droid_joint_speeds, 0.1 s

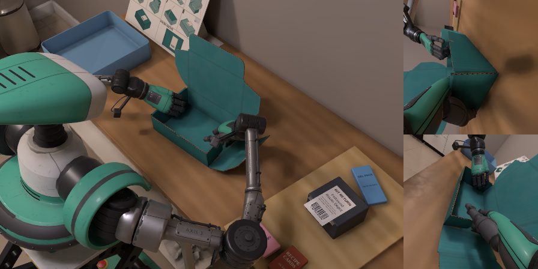R joints 72 58 -58 106 94 -70 -34, 504 -167 56, -1 -6 -100, 28 96 -6, 0, tips 65 96 80, 23 73 102, 5 75 107, -13 70 102, -31 63 88. L joints 56 60 -58 120 56 -38 -44, 539 113 23, 67 2 -74, -5 100 -2, 12, tips 13 -36 124, 21 -65 125, 4 -61 125, -13 -61 121, -27 -63 110. Torso joints 165. Base. Camera -132 -768 1157, 43 49 -76, 70 -72 -6

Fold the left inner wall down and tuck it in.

[0.00, 0.02, 0.00, 0.02, 0.00, 0.01, 0.01, 1.00, 0.000, 0.000, 0.000, 0.000, 0.000, 0.000, 0.000, 0.000, 0.000, 0.000, 0.000, 0.000, 0.000, 0.000, 0.000, 0.06, 0.00, 0.05, 0.06, 0.04, -0.10, 0.03, 0.86, 0.000, 0.060, 0.010, 0.001, -0.027, 0.000, 0.000, -0.030, 0.000, 0.000, -0.030, 0.000, -0.011, -0.035, 0.000, 0.000, 0.000, 0.000, 0.00]
